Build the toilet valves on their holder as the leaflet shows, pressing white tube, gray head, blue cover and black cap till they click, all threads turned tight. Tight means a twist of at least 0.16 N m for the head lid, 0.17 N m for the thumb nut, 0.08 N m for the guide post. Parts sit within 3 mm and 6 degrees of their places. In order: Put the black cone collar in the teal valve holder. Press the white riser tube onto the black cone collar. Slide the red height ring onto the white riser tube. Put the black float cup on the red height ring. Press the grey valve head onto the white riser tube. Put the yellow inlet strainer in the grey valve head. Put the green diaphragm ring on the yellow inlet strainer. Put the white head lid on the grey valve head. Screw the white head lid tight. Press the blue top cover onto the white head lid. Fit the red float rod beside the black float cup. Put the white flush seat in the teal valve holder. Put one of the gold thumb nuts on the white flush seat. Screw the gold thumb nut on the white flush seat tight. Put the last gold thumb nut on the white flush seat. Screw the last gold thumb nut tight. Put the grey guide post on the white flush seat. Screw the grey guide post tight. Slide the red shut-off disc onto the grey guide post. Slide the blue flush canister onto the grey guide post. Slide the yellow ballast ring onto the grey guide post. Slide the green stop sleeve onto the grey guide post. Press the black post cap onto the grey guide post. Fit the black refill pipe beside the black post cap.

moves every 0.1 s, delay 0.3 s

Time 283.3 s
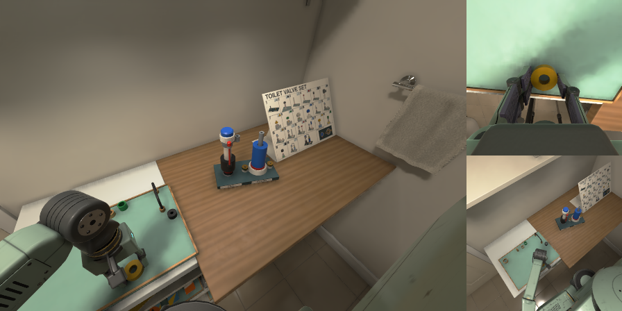C540 R433630291500600500579500561044e407573205

R500492500
R501483501
R509476508
R518474517
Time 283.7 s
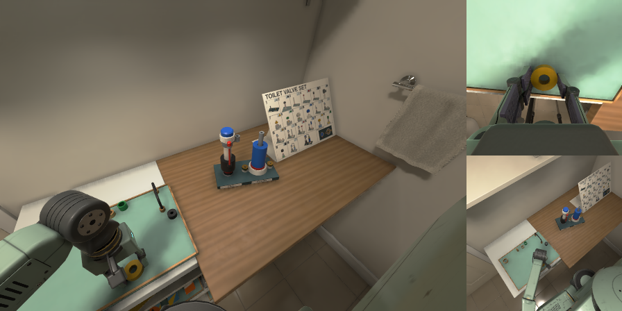C540 R433629291500600500579500561044e408572205

R527475526500500500500
R533477531
R537479534
R539481533
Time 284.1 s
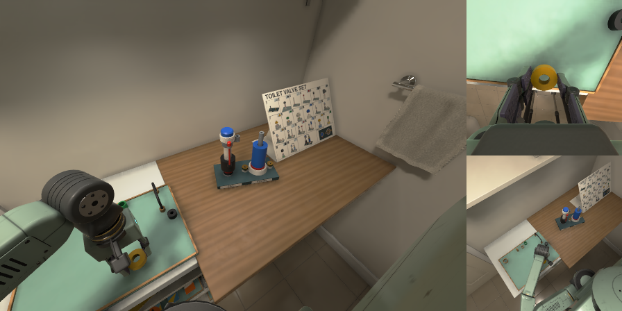C540 R439619298500600500579500561044e405565214

R539482533
R539482532e505475554
R540481533e506484558
R540481532e508494560
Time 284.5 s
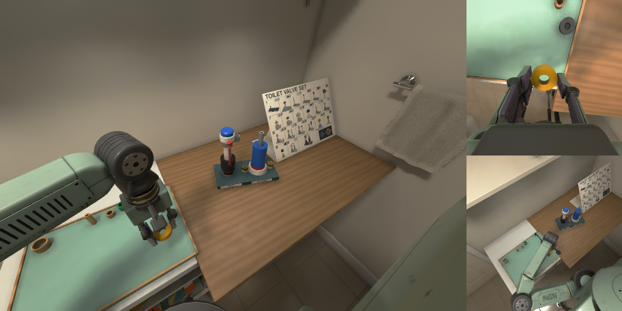C540 R455611311500600499579501561044e402554238

R540482532e511495558
R540481532e515499560
R539481532e519498556
R538482532
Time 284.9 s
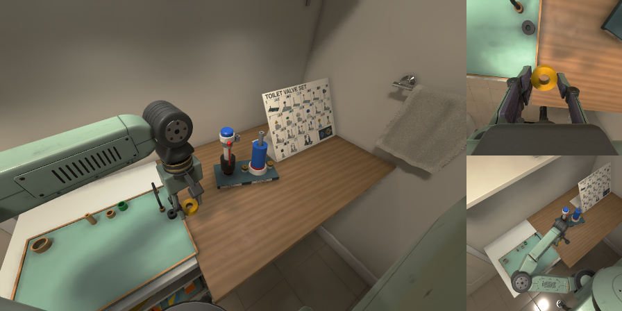C540 R472603325500600499579500561044e406549263

R537482533
R538481535e529499549
R537481536e531502547
R535483536e534496540
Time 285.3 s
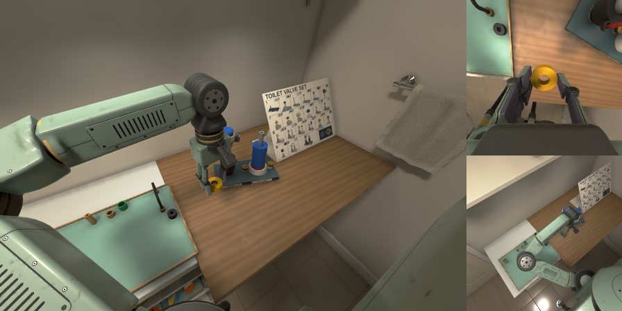C540 R488595338500600499579501562044e416545285

R535481537
R533481538
R531482541
R530482542
